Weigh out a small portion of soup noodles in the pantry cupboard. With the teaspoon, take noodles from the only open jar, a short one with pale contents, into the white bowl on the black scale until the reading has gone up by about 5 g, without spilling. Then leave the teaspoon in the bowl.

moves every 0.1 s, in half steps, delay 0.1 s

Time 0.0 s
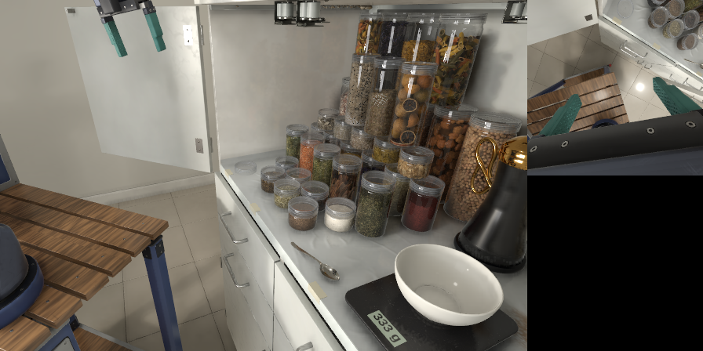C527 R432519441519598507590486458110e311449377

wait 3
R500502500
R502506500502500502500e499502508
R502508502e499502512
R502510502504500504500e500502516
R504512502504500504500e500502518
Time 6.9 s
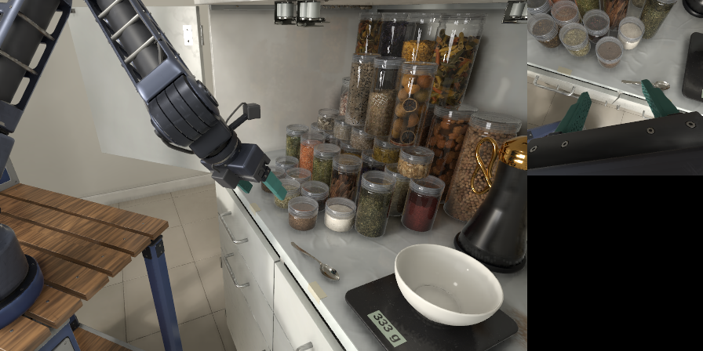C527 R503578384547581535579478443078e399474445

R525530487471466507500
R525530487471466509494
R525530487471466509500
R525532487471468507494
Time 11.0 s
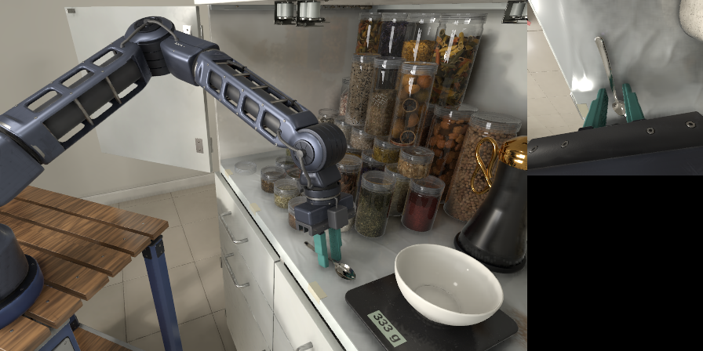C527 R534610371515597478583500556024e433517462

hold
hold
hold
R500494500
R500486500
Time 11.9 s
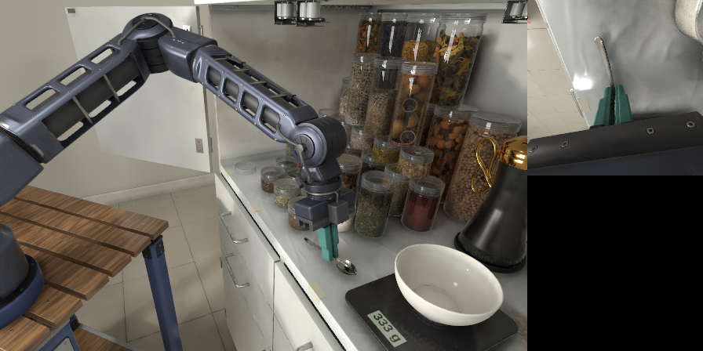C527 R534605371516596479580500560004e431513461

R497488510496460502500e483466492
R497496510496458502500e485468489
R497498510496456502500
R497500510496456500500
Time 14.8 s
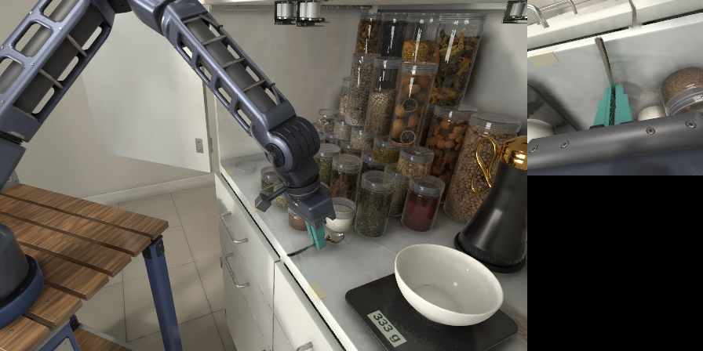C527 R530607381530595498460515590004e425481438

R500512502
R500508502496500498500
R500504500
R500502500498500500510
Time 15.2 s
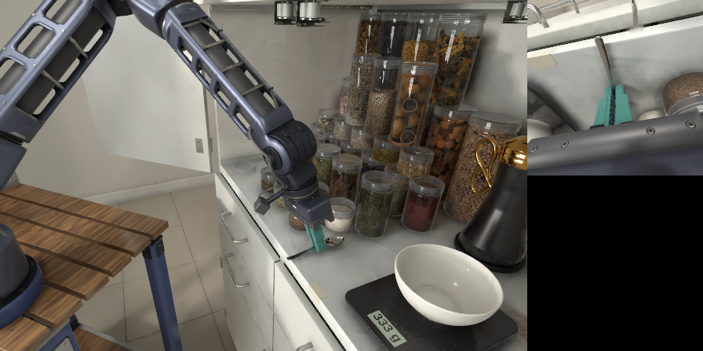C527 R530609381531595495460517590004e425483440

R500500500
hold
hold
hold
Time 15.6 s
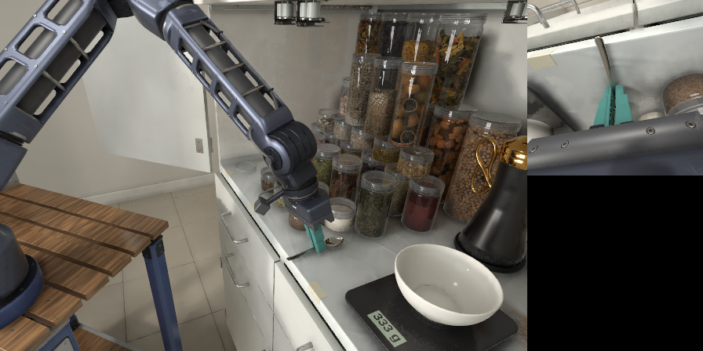C527 R530609381531595494460518590010e425483440

hold
hold
hold
R498490500
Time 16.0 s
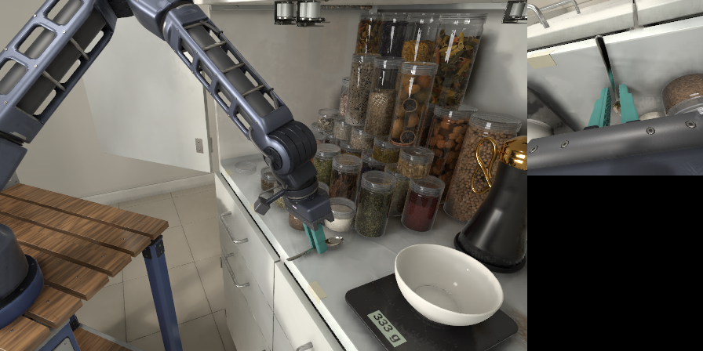C527 R530609381531595494460518590014e425483440

R498480502
R496460504502506500500
R494448505502512502500
R492450503507524505500
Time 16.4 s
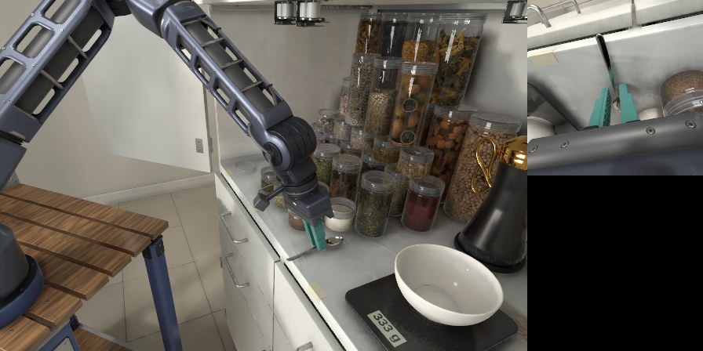C527 R530606382530595494461518590014e423482441

R490466503509534509500
R488480499509542511500
R486486501509546513500
R486488499509546513500
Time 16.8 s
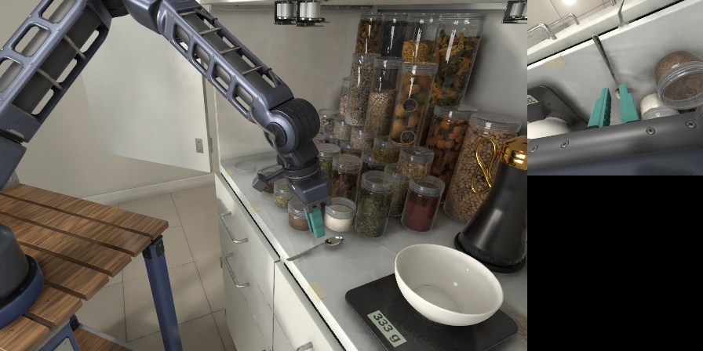C527 R528599382524597493480512597014e420485446

R488490501511546513500
R488490499511546511500
R488490501511546511500
R488488501509544511500
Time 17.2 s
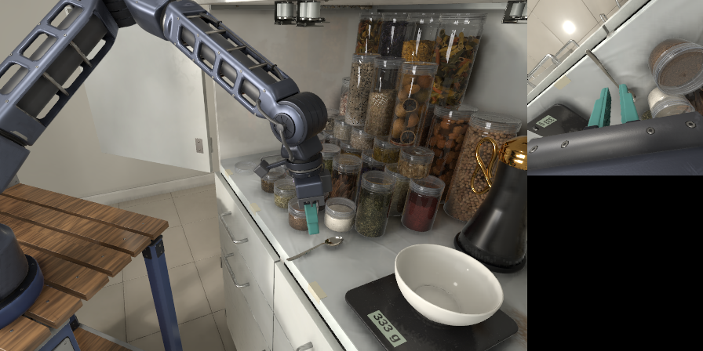C527 R526597382515599494507505600014e421489449

R488490501509544513500
R488490501509544513500
R488490501511546513500
R488490503511546511500
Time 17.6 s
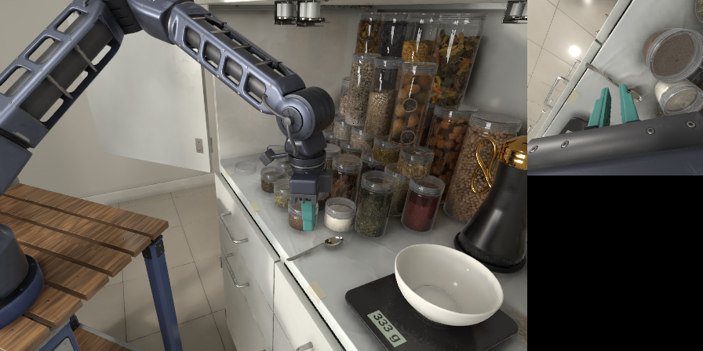C527 R523596382507600497533501594014e423493451

R488488503511546511500
R486488503511544511500e514514503
R488488503511544513500
R488488505511544513500
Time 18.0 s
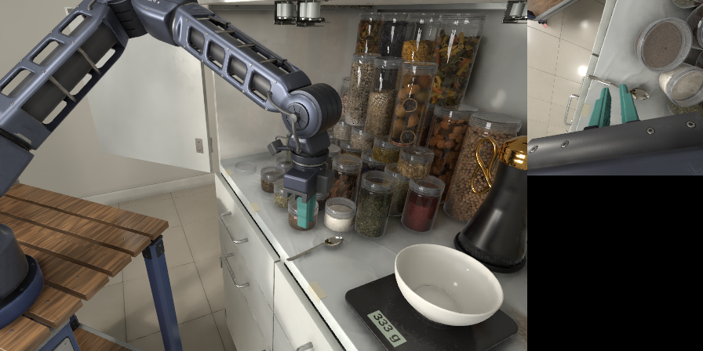C527 R521594383500600503558498582014e426495451

R488488505511546511500
R489488507513546509500
R489488509515546509503
R491486511517544508500
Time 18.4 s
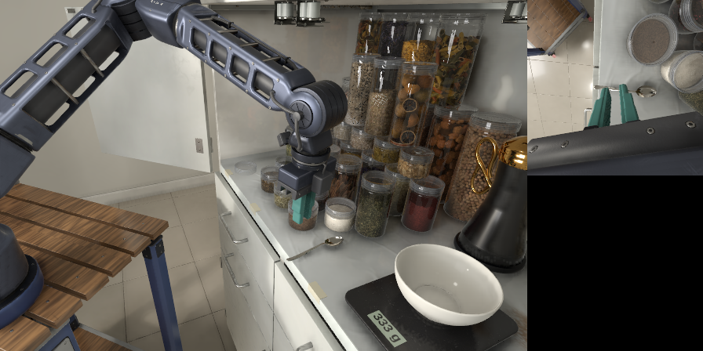C527 R520592384496599509576497565014e427495451

R491484513519544506505
R491484515519542504500
R492484517520542502504
R494484517522542502500
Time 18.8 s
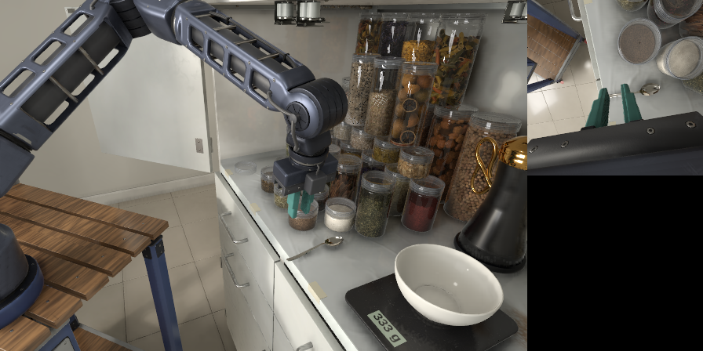C527 R518589386496597522592495540023e427492448

R494482519522542500503
R494482521522542500500
R494480523524542498504e481478492
R496482522524542498500
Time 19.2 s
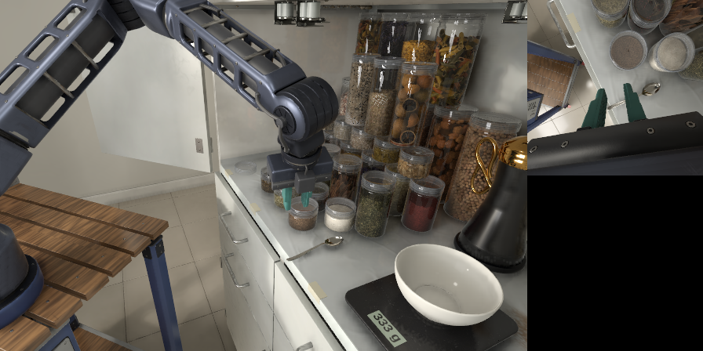C527 R517586390503594535599491514030e425488445

R496482522524542498504
R496480521524542496500
R496480519524542496503
R496480521524542496500
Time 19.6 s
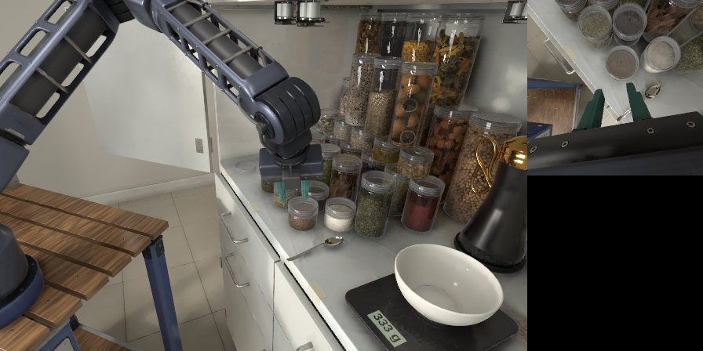C527 R516583393515588546599489488037e420484444

R498480520524540496504
R498480518526542497500
R498480518526540497504
R496480519524542498500e460480502
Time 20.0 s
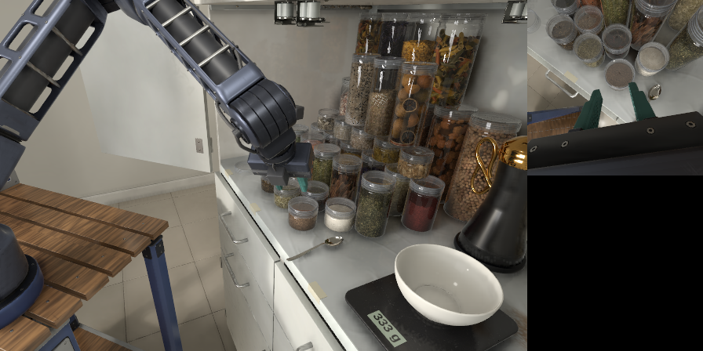C527 R516580397529580553592491462045e414479443

R496480519524542496503e456482506
R498480518522540496500e454484507
R497480514522538496500e456482502
R497484512518530498500e464486504
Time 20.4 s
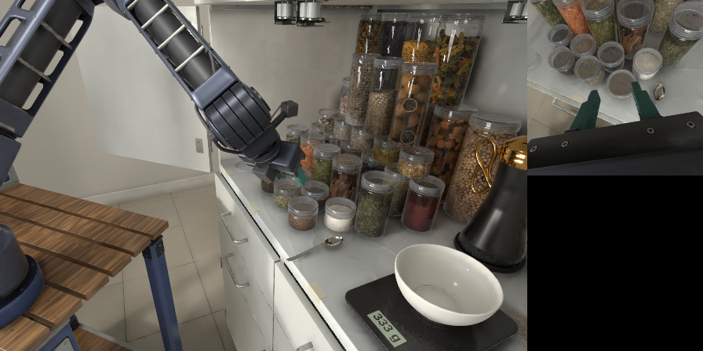C527 R515576400544572554580496440048e407476443

R499490508512522499500
R500496504506512499500
R500496502
R500498500
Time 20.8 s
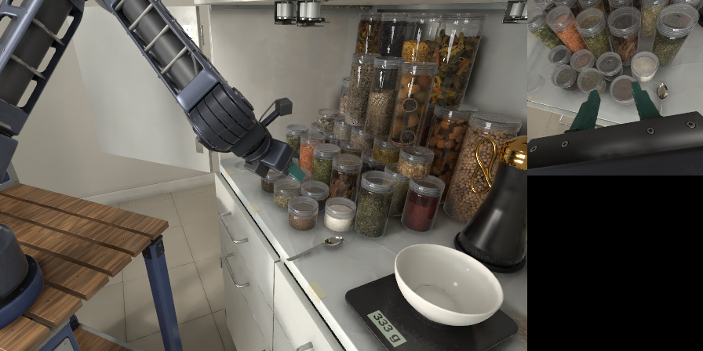C527 R515575401551567553572500430048e403475444

hold
hold
R497496514502502498503
R495492533502504496508
R493484567503508494500
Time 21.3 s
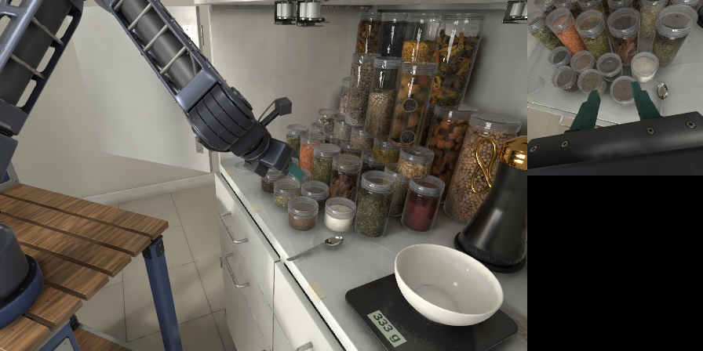C527 R515574402552567553571500430048e403475444

R490480596505512493514e410504539
R486474618507514491500e390510547
R485472626509516489505e380516550
R483470628509518489500e376520547
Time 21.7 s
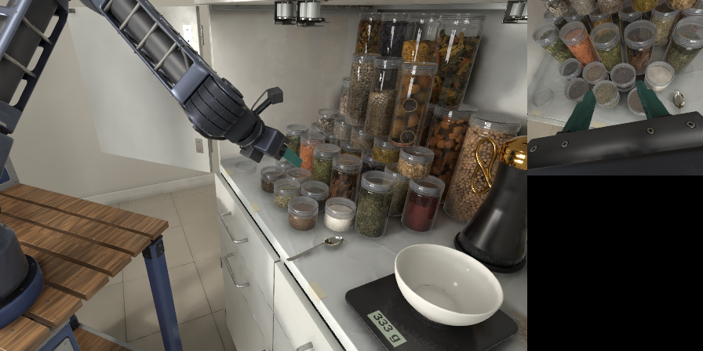C527 R513571419559563551566499425067e384476452

R483470630509518489505e378526545
R485470630507516489500e384530542
R489470632507516489504e393536539
R501476633507514489500e413542539
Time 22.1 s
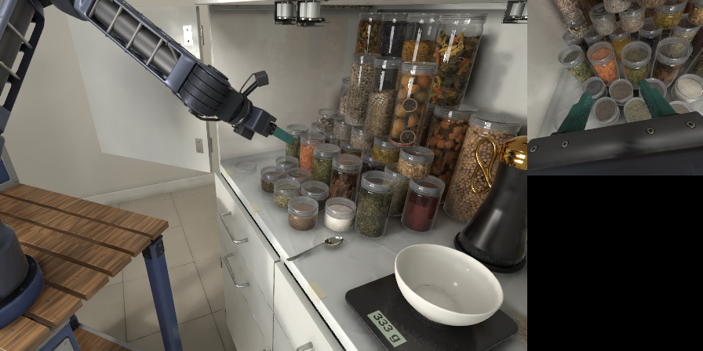C527 R511566438567557548559499419072e369479457

R517480631507514489500e440546538
R541488625505510491500e476548539
R560494617505508493500e510546539
R581504604e544546538
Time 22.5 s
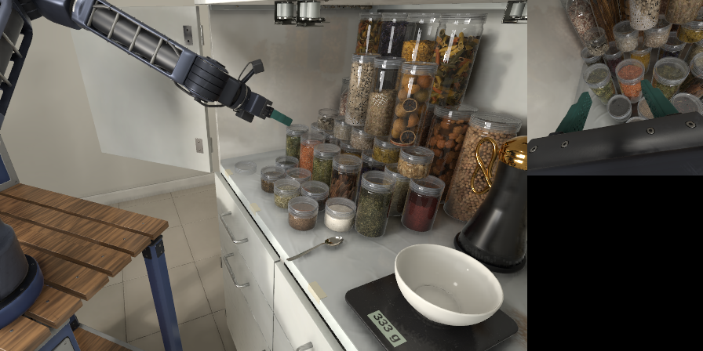C527 R514562463574551544551499414076e358488466

R592510595502502498503e566544534
R599514584e577542530
R594514577e577540524
R579512560e564532518
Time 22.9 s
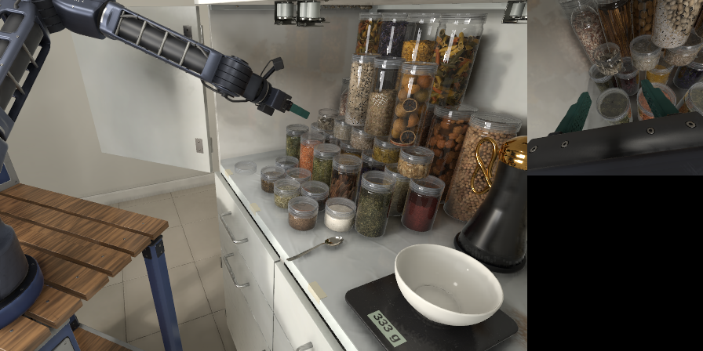C527 R530564480575550543550500413079e369495471

R554508541e547522511
R530504523500500500500e525512506
Re510506503
R504498502
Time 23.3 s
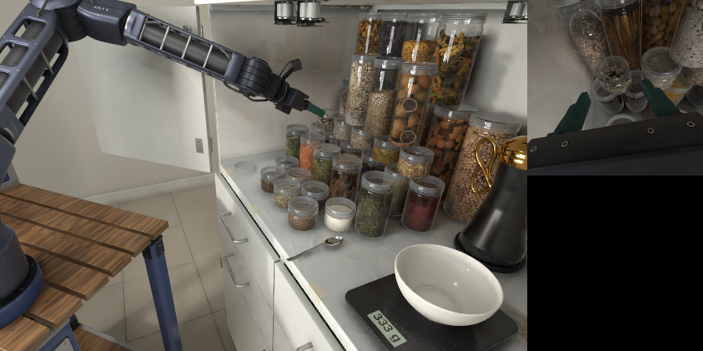C527 R538565487575550543550500413079e375498472

hold
hold
hold
Re503486492
Re511462473
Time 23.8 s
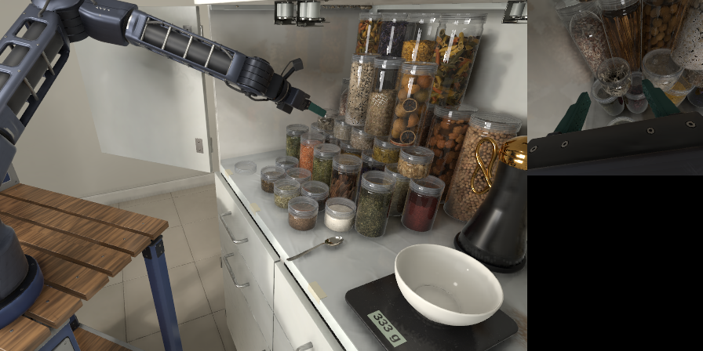C527 R539565487575550543550500413079e376498472

Re518442456
Re523432445
R500500500e524432441
Re526436441
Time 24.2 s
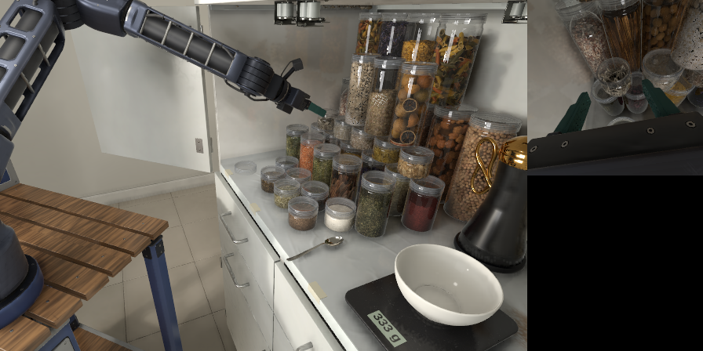C527 R539565487575550543550500413079e379488464

Re526440441
Re526446443
Re523456453
hold
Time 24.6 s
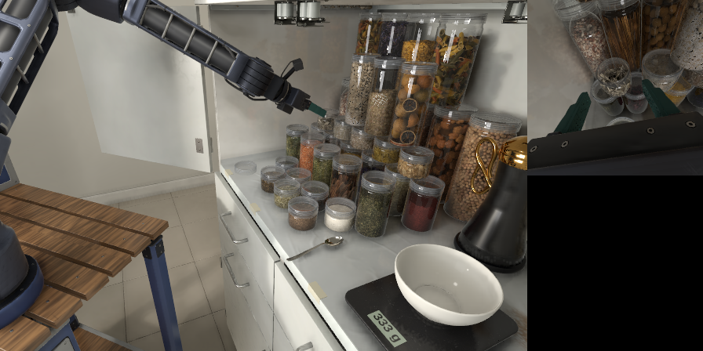C527 R539565487575550543550500413079e384478455

hold
hold
hold
R504504504
R511508507
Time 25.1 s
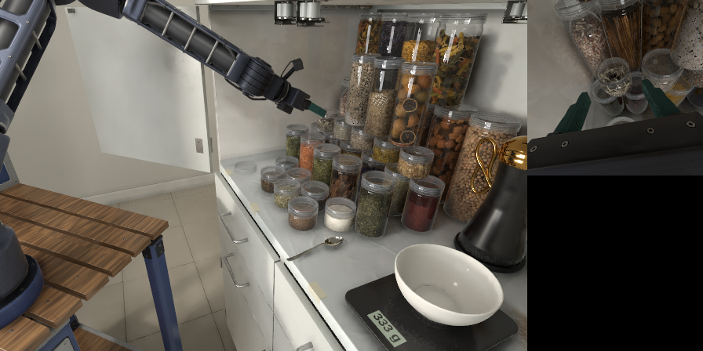C527 R539565487575550543550500413079e385477453

R524518514
R534526521
R545532526
R547534527
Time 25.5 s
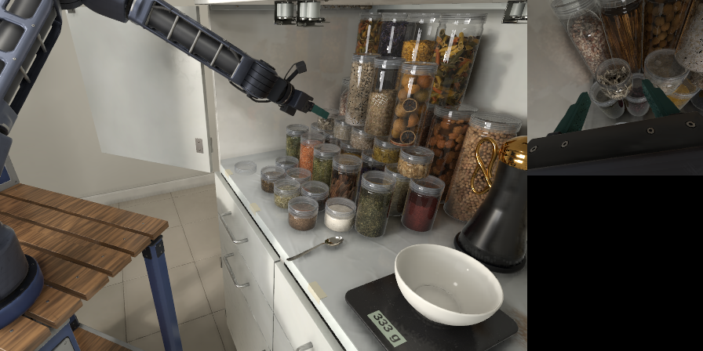C527 R543569490575550543550500413079e389482457

R547534527
R543532526
R536526518
R524518514e527516505
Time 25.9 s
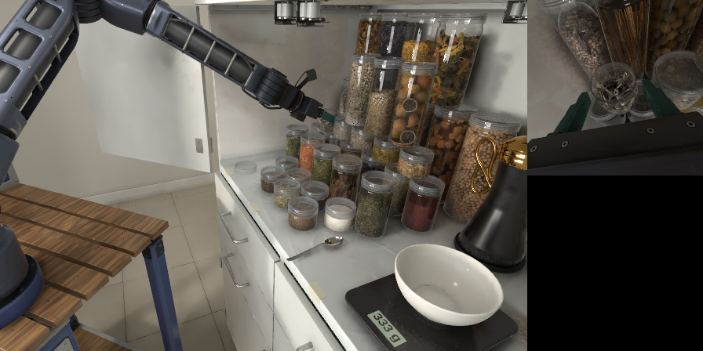C527 R550574494575550543550500413079e395487460

R513510507e516506500
Re508500497
hold
hold
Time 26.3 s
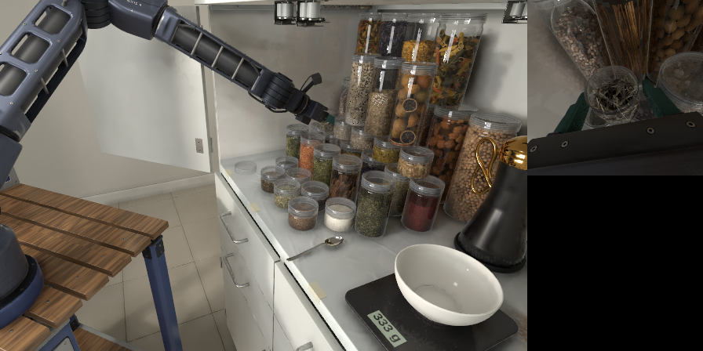C527 R553576496575550543550500413079e398490461

R500500500500500500483
hold
hold
hold
hold
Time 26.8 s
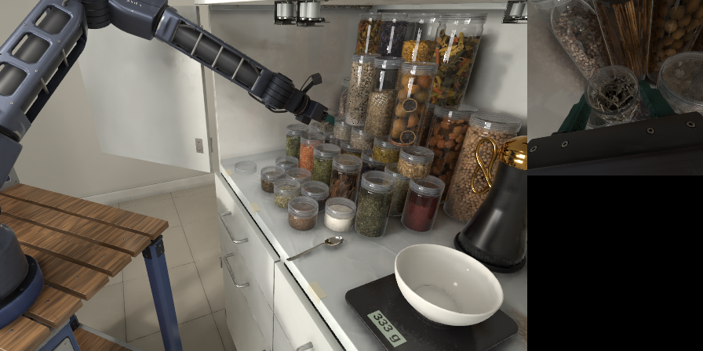C527 R553576496575550543550500413068e398490461

hold
R500498500500500500492
R500488500
R498476500
R494454497
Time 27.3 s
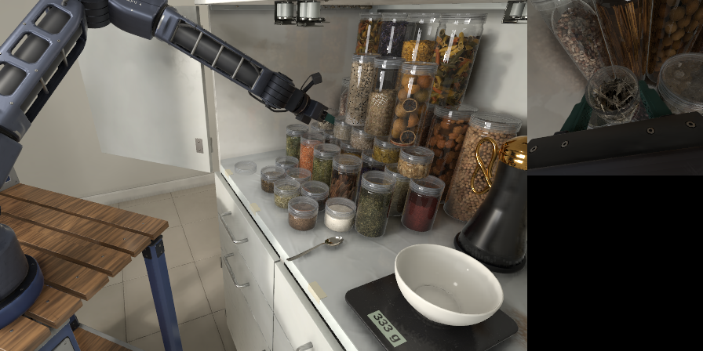C527 R553575496575550543550500413067e398488460

R485440489
R455444470500500500504
R421464450
R395480436
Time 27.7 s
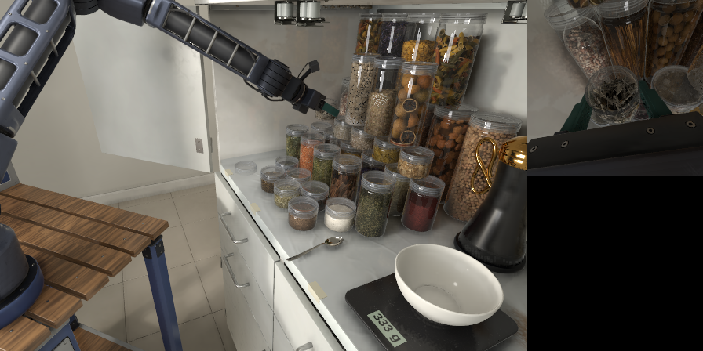C527 R549567493575550543550500413067e395482455

R388490429
R386496425
R388498423e408456467
R397500412
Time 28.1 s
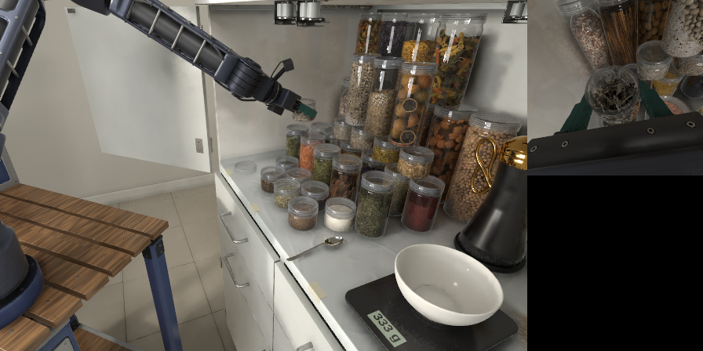C527 R527565479575550543550500413067e375473451

R413504398
R444512383
R475518374
R507524369
